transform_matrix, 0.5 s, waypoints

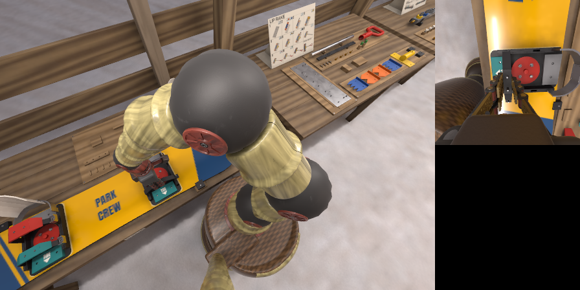R 355 234 126, 1 0 -100, 100 -8 1, 18. Base. Camera 27 156 865, 38 -29 -88, -59 -81 0
matrix: 0.080 0.997 0.009 0.355 0.997 -0.080 -0.003 0.234 -0.002 0.010 -1.000 0.126; gripper: 0.018
base: 0.000 0.000 0.000

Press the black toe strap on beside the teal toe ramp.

matrix: 0.086 0.996 0.003 0.355 0.996 -0.086 -0.001 0.234 -0.001 0.003 -1.000 0.110; gripper: 0.001
base: 0.000 -0.001 0.000
